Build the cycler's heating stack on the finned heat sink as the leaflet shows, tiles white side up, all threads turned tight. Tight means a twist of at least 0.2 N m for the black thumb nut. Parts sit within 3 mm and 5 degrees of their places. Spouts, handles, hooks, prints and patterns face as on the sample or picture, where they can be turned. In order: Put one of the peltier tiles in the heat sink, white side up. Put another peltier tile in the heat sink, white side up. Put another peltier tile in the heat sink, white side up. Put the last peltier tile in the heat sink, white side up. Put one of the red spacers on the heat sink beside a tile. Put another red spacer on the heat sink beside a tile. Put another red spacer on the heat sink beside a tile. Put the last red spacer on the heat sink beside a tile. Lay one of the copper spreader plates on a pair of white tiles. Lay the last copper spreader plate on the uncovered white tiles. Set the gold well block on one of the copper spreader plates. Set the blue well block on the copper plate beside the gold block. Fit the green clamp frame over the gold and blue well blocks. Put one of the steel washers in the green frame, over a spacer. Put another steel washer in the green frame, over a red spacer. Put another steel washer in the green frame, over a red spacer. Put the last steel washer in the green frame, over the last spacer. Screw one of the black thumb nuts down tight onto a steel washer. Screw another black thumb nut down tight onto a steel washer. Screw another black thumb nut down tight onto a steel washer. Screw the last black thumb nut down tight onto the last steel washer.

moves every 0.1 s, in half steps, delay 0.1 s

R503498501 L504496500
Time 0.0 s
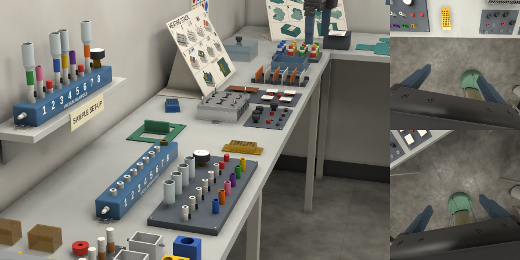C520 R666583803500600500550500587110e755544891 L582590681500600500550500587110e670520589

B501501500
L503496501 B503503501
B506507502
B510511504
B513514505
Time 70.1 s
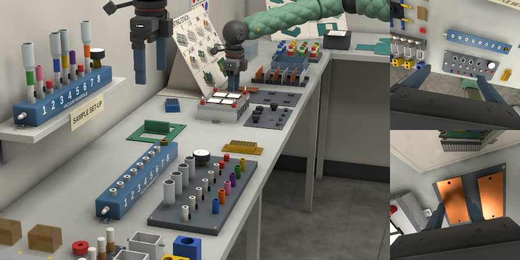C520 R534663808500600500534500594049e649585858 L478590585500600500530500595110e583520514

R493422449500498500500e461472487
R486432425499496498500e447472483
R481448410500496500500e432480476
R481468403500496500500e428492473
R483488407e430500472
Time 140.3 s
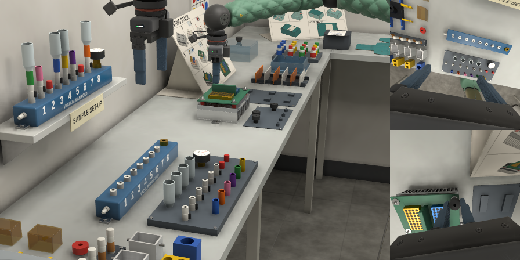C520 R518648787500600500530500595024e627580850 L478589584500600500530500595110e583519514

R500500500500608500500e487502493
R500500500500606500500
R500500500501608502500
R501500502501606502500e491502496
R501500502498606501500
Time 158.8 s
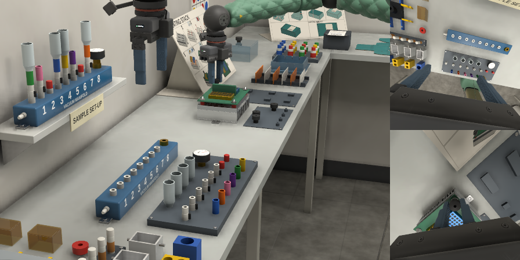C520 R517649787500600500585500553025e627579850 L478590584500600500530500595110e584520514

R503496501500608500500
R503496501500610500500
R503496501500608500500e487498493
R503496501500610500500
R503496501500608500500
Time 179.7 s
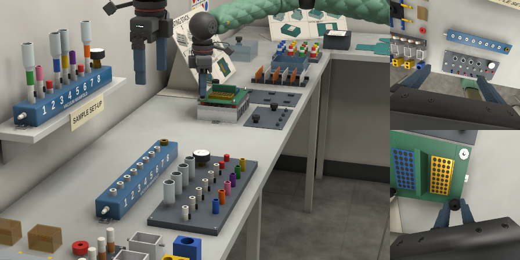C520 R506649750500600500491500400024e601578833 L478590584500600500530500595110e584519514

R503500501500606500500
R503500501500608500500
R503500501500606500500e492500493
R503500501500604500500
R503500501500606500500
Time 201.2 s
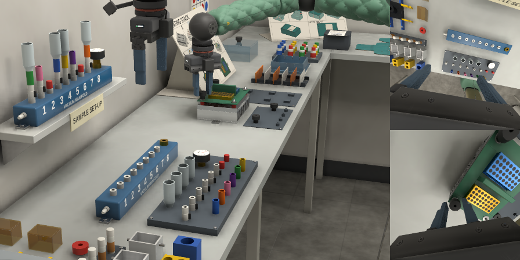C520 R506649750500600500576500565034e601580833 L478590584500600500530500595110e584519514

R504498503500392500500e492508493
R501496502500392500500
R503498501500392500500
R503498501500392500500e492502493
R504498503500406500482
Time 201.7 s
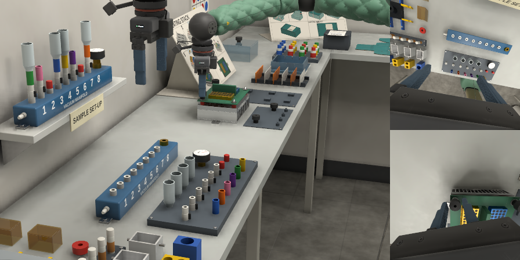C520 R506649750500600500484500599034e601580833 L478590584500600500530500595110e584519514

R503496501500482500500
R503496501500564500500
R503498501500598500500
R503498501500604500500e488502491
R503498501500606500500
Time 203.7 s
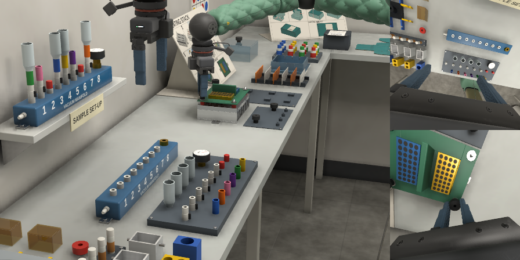C520 R506649750500600500505500400023e601578833 L478590584500600500530500595110e584520514

R503498501498590501500e488502491
R503498501498574501500
R503498501500568500500
R503498501500564500500
R503498501500540500500
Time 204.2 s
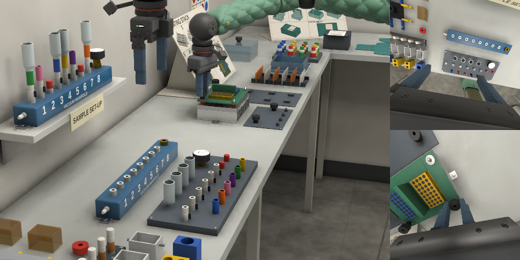C520 R506649750500600500437500422025e601578833 L478590584500600500530500595110e584519514

R503496501500518500500
hold
hold
R503496501500526500500
R503496501500550500500
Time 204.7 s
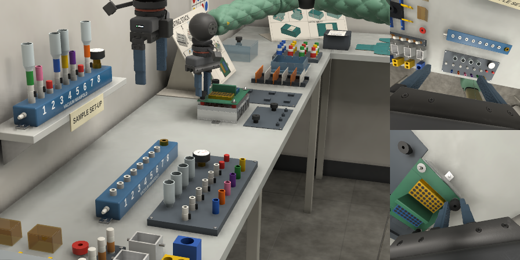C520 R506649750500600500426500432025e601578833 L478590584500600500530500595110e584519514

R501498502498558501500e492504493
R501498502498554501500
R503498501500534500500
hold
R503498501500502500500
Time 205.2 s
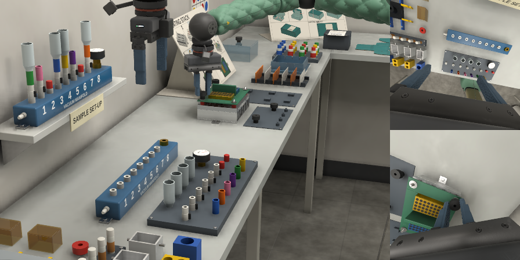C520 R506649751500600500405500468023e601578833 L478590584500600500530500595110e584519514

hold
R503498501500502500500
R503498501500514500500
R503498501500526500500
R503498501500532500500
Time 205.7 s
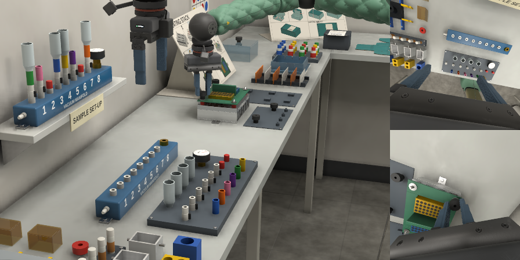C520 R506649750500600500403500476023e601578833 L478590584500600500530500595110e584519514

R503498501500534500500
R503498501500524500500
hold
hold
R501498502500504500510
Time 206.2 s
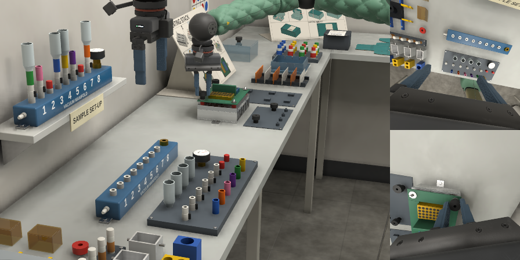C520 R506649750500600500400500491024e601578833 L478590584500600500530500595110e584519514

hold
hold
R503496501
R503496501500492500500
R504496503498454501500e492502493
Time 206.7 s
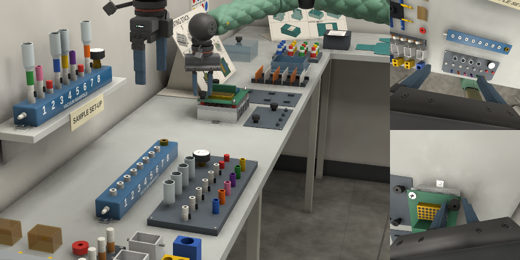C520 R506649750500600500401500489034e601578833 L478590584500600500530500595110e584519514

R504494503498414501500
R503492501501394502500
R503494501501390502500
R503494501500388500500e492502493
R503494501500390500500
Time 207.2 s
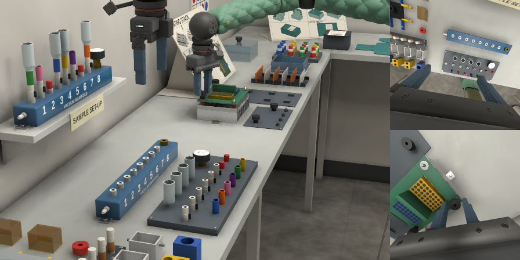C520 R506649751500600500451500413034e601578833 L478590584500600500530500595110e584519514

R502494499500392500500
R503494501500388500500
R503494501500388500500e493506495
R504494503500390500500
R503494501500390500500
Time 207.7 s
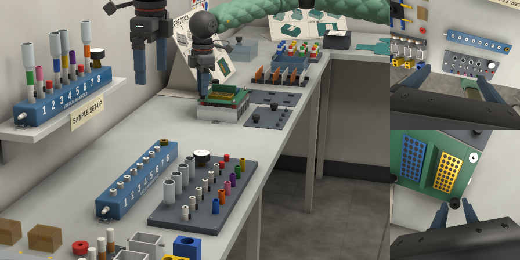C520 R506647750500600500551500414034e601578833 L478589584500600500530500595110e584519514

R503496501500392500500e492504493
R501494502500390500500
R503492501500390500500
R503492501498392501500
R504492503500398500500e492502493
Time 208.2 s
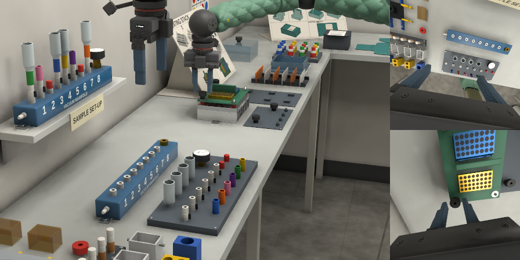C520 R506646750500600500600500500034e601579834 L478590584500600500530500595110e584519514

R505484502500436500500
R508474498500474500504
R523470496500484500500
R539470492500480500500
R555480488500472500500
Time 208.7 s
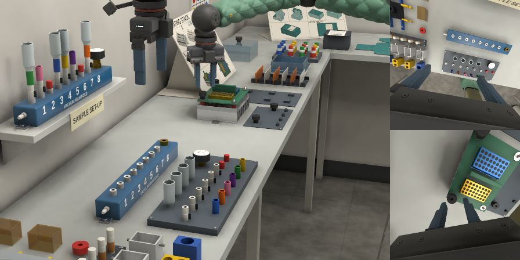C520 R510641749500600500593500536038e604576835 L478590584500600500530500595110e584519514

R564494488500468500500
R566506487500466500500
R567512484500464500500
R567518484499464498500e516508512
R567522484499464498500
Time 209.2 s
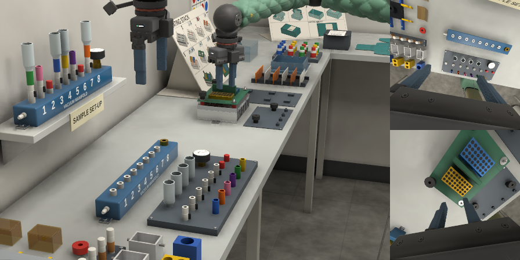C520 R528643745500600500576500565038e610577840 L478590584500600500530500595110e584519514

R565526485500464500500
R566532487500466500500
R563536486500468500500
R555538488499470498500
R544540489499476498500
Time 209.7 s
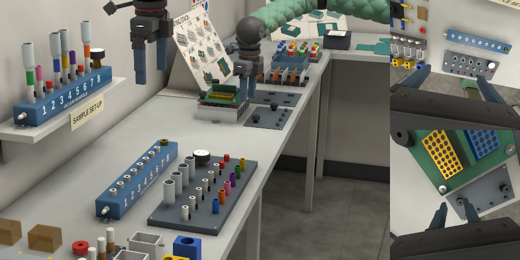C520 R544653741500600500552500585038e616582844 L478590584500600500530500595110e584519514

R531538494500484500500
R519530497500492500500e495512498
R509518500500496500500
R504506500
hold
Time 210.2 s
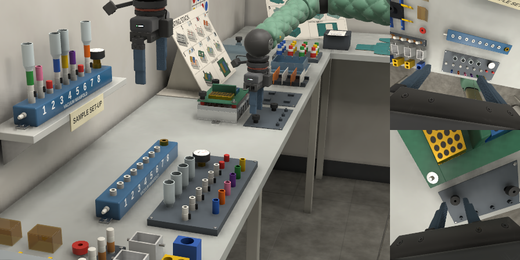C520 R548660740500600500545500590038e616584844 L478590584500600500530500595110e583519514

hold
hold
R503504501
R503512501
R503520501
R503522501
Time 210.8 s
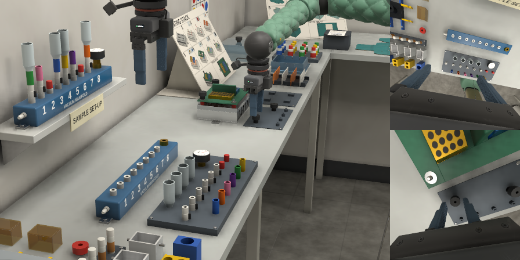C520 R548663740500600500545500589038e616586844 L478590584500600500530500595110e583519514

R503518501
R503508501
R503502501
hold
R503498501500500500477
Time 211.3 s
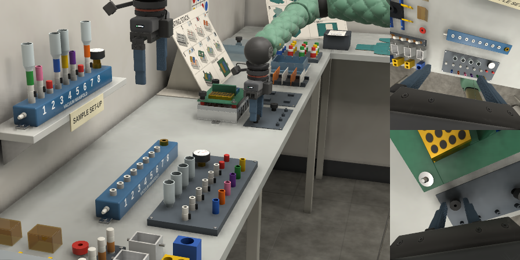C520 R548666740500600500545500589038e616588844 L478590584500600500530500595110e583519514

hold
hold
hold
R504490503
R504480503
R499466503498496501500
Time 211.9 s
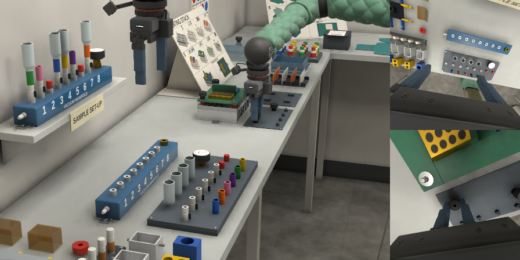C520 R548665740500600500545500589025e616587844 L478590584500600500530500595110e583519514

R494450501500486500500
R489446501500478500500
R486452503500470500500
R482460505500466500500e490478494
R481466506500466500500
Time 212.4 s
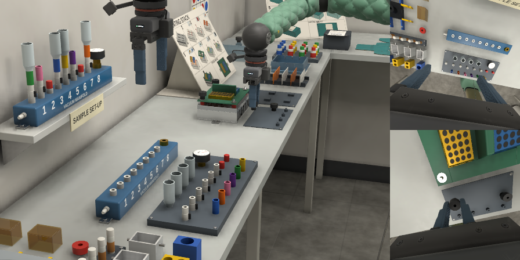C520 R545653740500600500527500596025e616580844 L478590584500600500530500595110e583519514

R481470506500466500500
R482474505500466500500
R482478505500466500500
R481478503500466500500
R484480504501466502500
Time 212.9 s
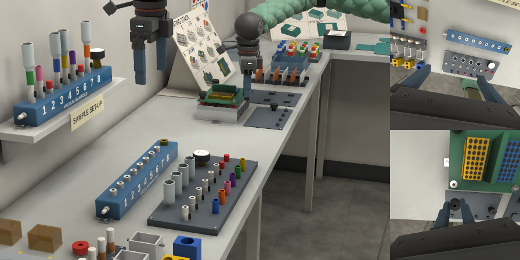C520 R539646741500600500494500600025e614578842 L478590584500600500530500595110e584520514

R482484505501466502500e486492492
R482486505500466500500
R482488505500466500500
R484494504498466501500
R484496504498470501500
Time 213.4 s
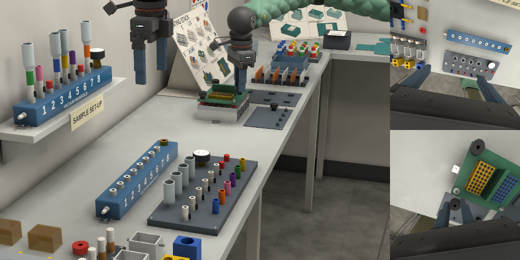C520 R534643742500600500462500592025e612576841 L478590584500600500530500595110e583519514

R488500502500476500500
R490504503501480502500
R495508503501486502500
R499512503
R501510502
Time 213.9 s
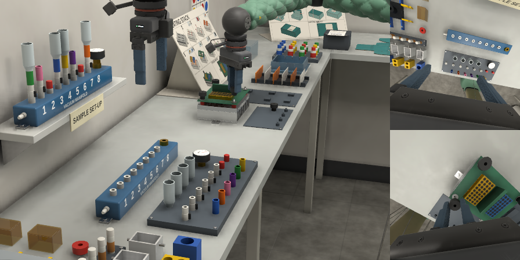C520 R531644743500600500445500584025e611578840 L478590584500600500530500595110e584519514

hold
hold
hold
R503502501
R503508501
R503508501
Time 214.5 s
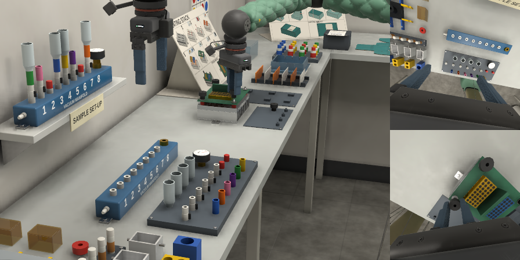C520 R531646743500600500445500584025e610579840 L478590584500600500530500595110e584519514

R504506503
R504506503500498500500
R503508501
hold
hold
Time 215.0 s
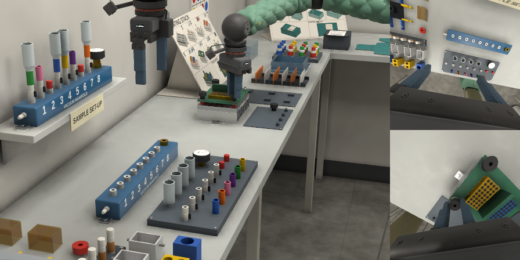C520 R531648743500600500445500583025e610580840 L478590584500600500530500595110e583519514

R503500501500546500500e494500497
R503500501500590500500
R501500502500604500500e494504497
R501500502498606501500
R501500502500606500500e494506497
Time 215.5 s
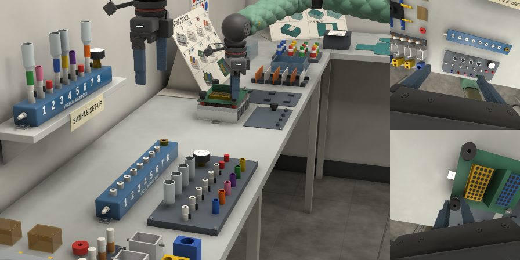C520 R531648743500600500505500600025e610579840 L478590584500600500530500595110e583519514

R501500502500606500500
R501500502498608501500e492502493
R501500502498604501500
R501500502500606500500
R501500502500606500500e494504497
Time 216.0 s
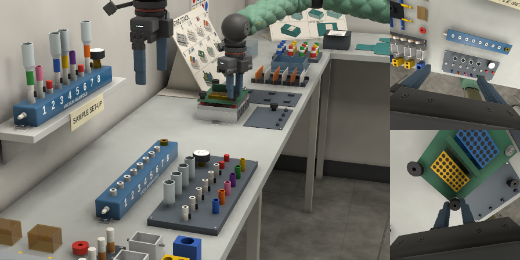C520 R531648743500600500586500550025e610579840 L478590584500600500530500595110e583519514

R501500502501608502500
R501500502501608502500
R502500504500606500500e493504495
R502500504500604500500
R502500504501608502500
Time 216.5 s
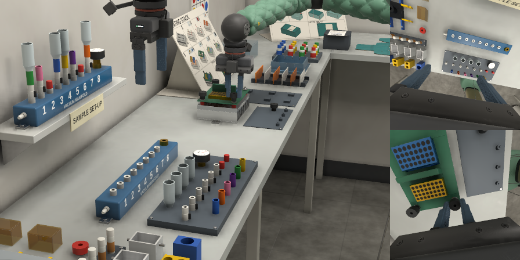C520 R531649743500600500589500454025e610579840 L478590584500600500530500595110e583519514

R502500504500608500500e493504495
R502500504500604500500
R504500503501604502500
R504500503500606500500
R504500503500606500500e493500495
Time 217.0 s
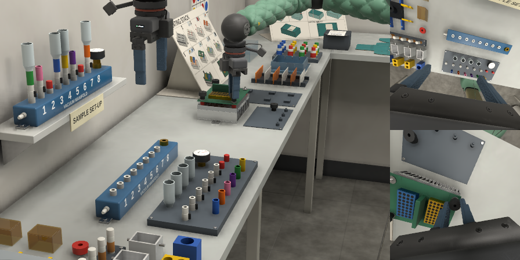C520 R530649743500600500508500400025e610580840 L478590584500600500530500595110e583519514

R504500503500604500500
R504500503500604500500
R504500503500606500500
R503500501500606500500e490504494
R503500501500606500500
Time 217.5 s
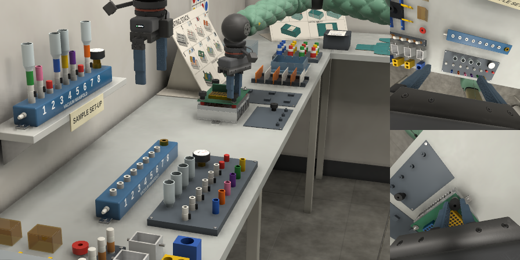C520 R530649743500600500420500440025e610580840 L478590584500600500530500595110e583519514

R503500501500606500500e489502492
R503500501500604500500 Le485508510
R503500501500600500500
R503500501500562500500
hold
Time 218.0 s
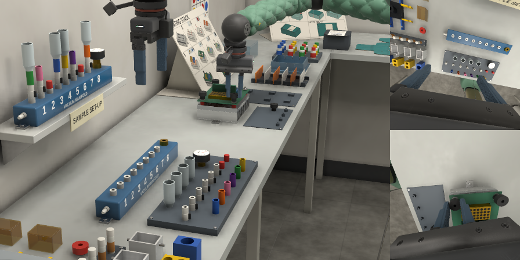C520 R531649743500600500404500529025e610580840 L478590584500600500530500595110e583520514

R503500501498502501500
Re493498495
R503500501500500500500 Le485498510
hold
hold
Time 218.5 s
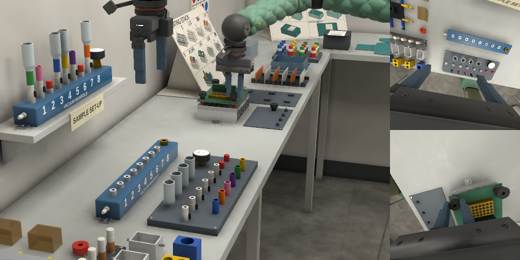C520 R531649743500600500406500533025e610580840 L478590584500600500530500595110e583520514

R503500501500454500510e493498495
R503500501500408500500
R503500501500390500500
R503498501500390500500e494502497
R503496501500390500500
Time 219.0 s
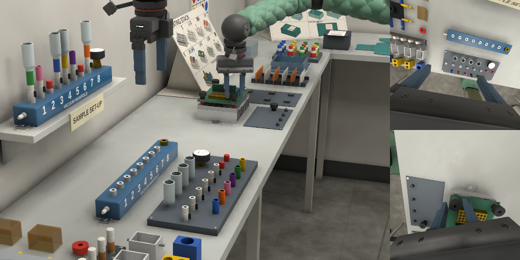C520 R531649743500600500405500470035e610580840 L478590584500600500530500595110e583520514

R503496501500390500500
R503498501500390500500e494502497
R503496501500392500500
R503496501500392500500
R503498501498390501500e493506495
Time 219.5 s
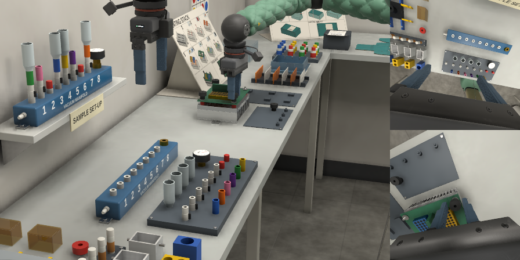C520 R531649743500600500477500403035e610580840 L478590584500600500530500595110e583520514

R502498504498392501500
R502496504501392502500
R503498501501392502500e493500495
R502496499500390500500
R503496501500390500500
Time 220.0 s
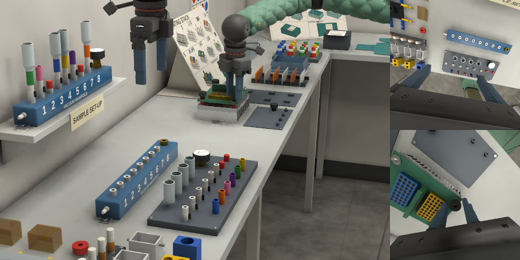C520 R531649743500600500571500430035e610579840 L478590584500600500530500595110e583520514

R503496501500390500500
R503498501500390500500e494500497
R503498501500392500500
R503498501500392500500
R503498501500392500500e494504497
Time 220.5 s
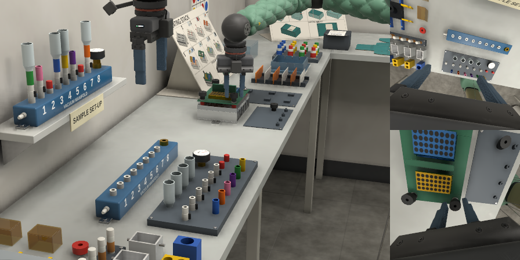C520 R531649743500600500597500526035e610579840 L478590584500600500530500595110e583520514

R501498502500392500500
R503496501500394500500
R503498501500392500500e494506497
R503498501500392500500
R503498501500392500500e493500495
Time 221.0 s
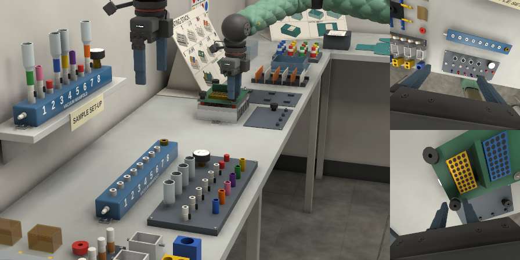C520 R531649743500600500528500596035e610579840 L478590584500600500530500595110e583520514

R503498501500390500500 Le484498513
R503496501500394500500
R501494502500408500481
R504500503500482500500
R503496501500564500500
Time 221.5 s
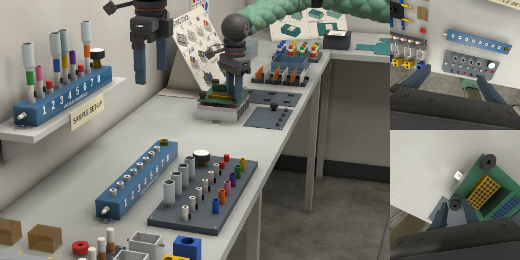C520 R531649743500600500443500582027e610579840 L478590584500600500530500595110e583520514

R503498501500600500500
R503498501500608500500e494504497
R503498501500610500500
R503498501500608500500e493498495
R503498501500610500500
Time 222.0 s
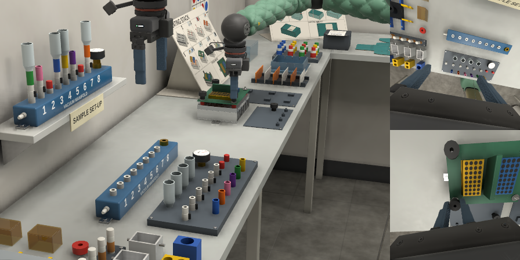C520 R531649743500600500533500594024e610579840 L478590584500600500530500595110e583520514

R503498501500606500500
R503498501500606500500
R503498501500608500500e494500497
R503498501500610500500
R503498501500610500500
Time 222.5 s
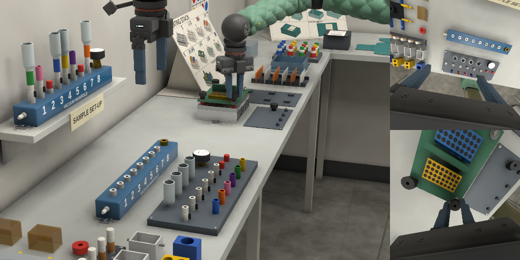C520 R531649743500600500598500520024e610579840 L478590584500600500530500595110e583520514

R503498501500608500500
R503498501500606500500e494500497
R503498501500606500500
R503498501500608500500
R503498501500610500500
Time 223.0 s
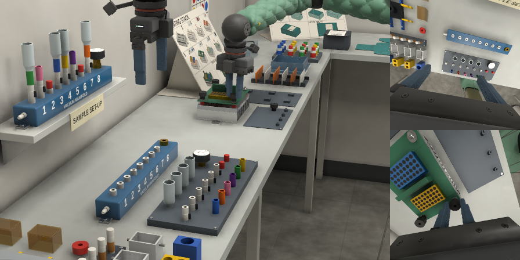C520 R531649743500600500569500427024e610579840 L478590584500600500530500595110e584520514

R503498501500610500500e490504494
R503498501498606501500
R503498501498608501500e492500493
R503498501500610500500
R501498502500610500500
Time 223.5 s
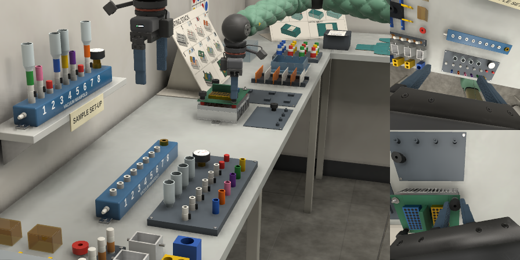C520 R531649743500600500472500404024e610579840 L478590584500600500530500595110e583520514

R501498502500606500500
R503498501500608500500e494502497
R503498501498608501500
R503498501500608500500
R503498501500610500500e491504496
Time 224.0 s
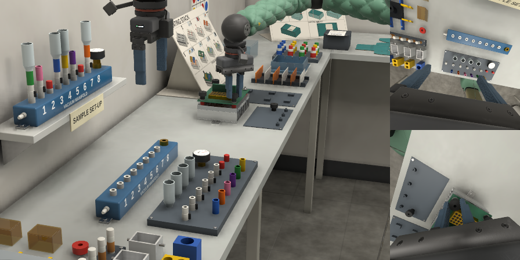C520 R531649743500600500403500474024e610580840 L478590584500600500530500595110e584521514

R503498501498600501500
R503498501498564501500
R504498503500520500500
hold
R503498501500500500500
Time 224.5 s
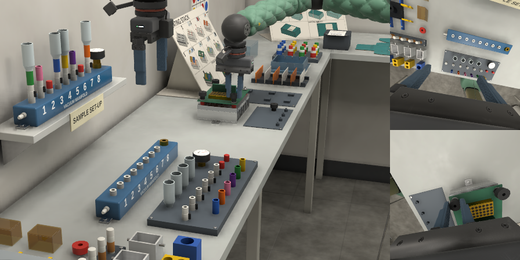C520 R531649743500600500405500532024e610580840 L478590584500600500530500595110e583519514

R503498501500492500510
R503498501500454500500
R503498501500414500500
R501496502500394500500e494500497
R501496502500392500500
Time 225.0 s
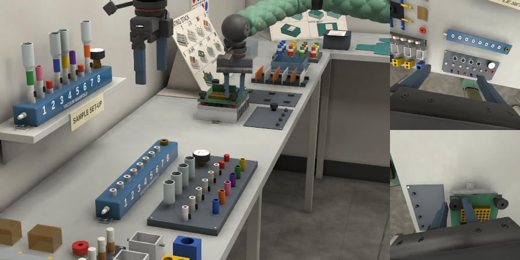C520 R531649743500600500401500488034e610580840 L478590584500600500530500595110e583519514

R503496501500394500500
R504498503500392500500e493504495
R504498503500392500500
R503498501501392502500e493498495
R503498501499392503500
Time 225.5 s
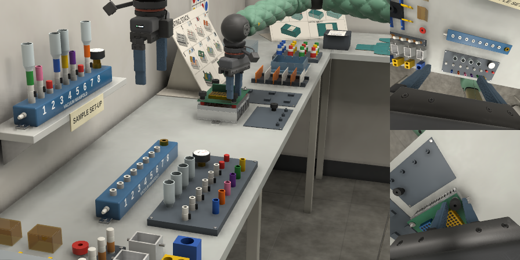C520 R531649743500600500459500409034e610579840 L478590584500600500530500595110e583519514

R503496501500394500500
R503496501500390500500e490502494
R503498501500394500500 Le483494511
R501498502500392500500e494502497
R503500501500394500500
